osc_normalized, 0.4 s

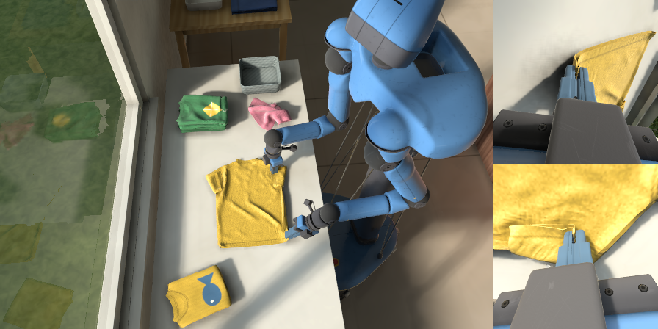R 343 -135 22, -1 3 -100, 21 -98 -4, 3. L 354 191 29, 66 -9 -74, 72 -19 67, 4. Base. Camera 585 935 1676, -6 -56 -83, -98 18 -5

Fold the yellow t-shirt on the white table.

[-0.003, 0.009, 0.107, -0.010, -0.087, 0.022, 0.89, 0.010, -0.001, 0.032, -0.010, 0.072, 0.023, 0.86, 0.000, 0.000, 0.000]
